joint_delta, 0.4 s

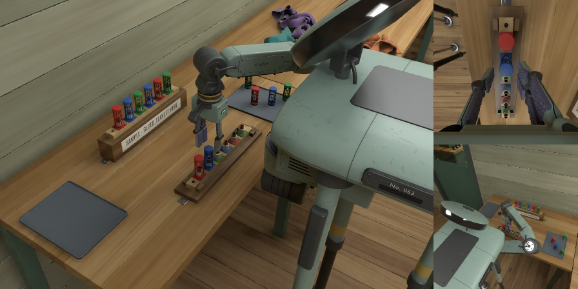R joints 88 110 -57 136 -53 96 -34, 491 -50 127, 0 0 -100, 100 0 0, 42. Torso joints 553. Base. Camera -26 730 882, 41 -65 -63, -84 -54 1

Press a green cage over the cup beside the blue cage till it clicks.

R577464515452484566387501 B500500500
